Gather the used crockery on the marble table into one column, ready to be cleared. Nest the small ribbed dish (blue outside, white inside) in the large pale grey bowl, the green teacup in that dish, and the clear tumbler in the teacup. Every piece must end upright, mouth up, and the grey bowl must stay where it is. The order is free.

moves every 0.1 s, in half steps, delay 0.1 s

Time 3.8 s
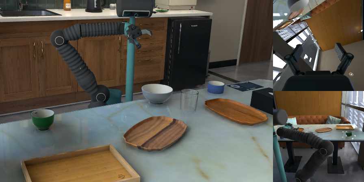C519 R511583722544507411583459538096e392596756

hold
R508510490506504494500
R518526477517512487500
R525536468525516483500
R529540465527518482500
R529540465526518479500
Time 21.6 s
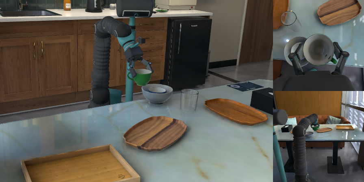C519 R514609634544572446423499436084e455579756

R576516557501480498500
R557524543501486498500
R537528529500490500500
R519518513
hold
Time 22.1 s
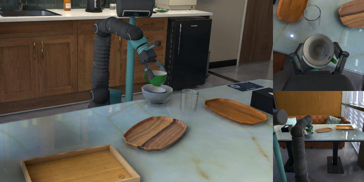C519 R531614648552572453433499425084e455578760

R500500500
hold
R498502499
R498518499
R498534499
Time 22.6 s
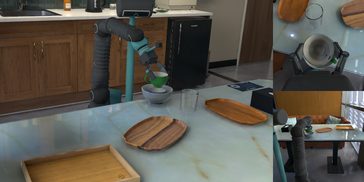C519 R532616648552572454434499425084e455578760

R498538499
R497532501
R499524502
R500516500
R500508500
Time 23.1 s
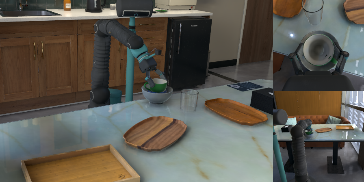C519 R532624648552572454434499425084e455578760

hold
hold
R500504500502500501512
hold
hold
hold
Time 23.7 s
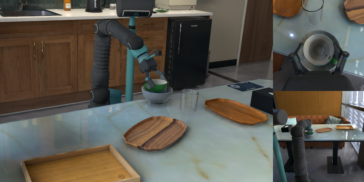C519 R532625648552572454434499425085e455578759

hold
hold
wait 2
R498468499
R503440497
R524432485501498503500
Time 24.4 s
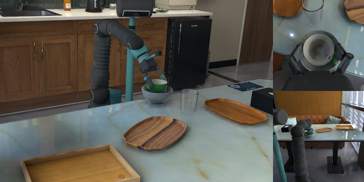C519 R532623648552572454434500425096e455578759

R549448468505494504500
R566468455504492506500
R575486447504494506500
R580500445504494506500
R575508445504494506500
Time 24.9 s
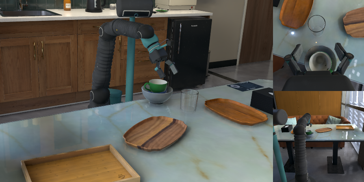C519 R545611639550576459437499422096e465582744

R563514456503494503500
R547518467502496501500
R527512484500498500500
R508504494
hold
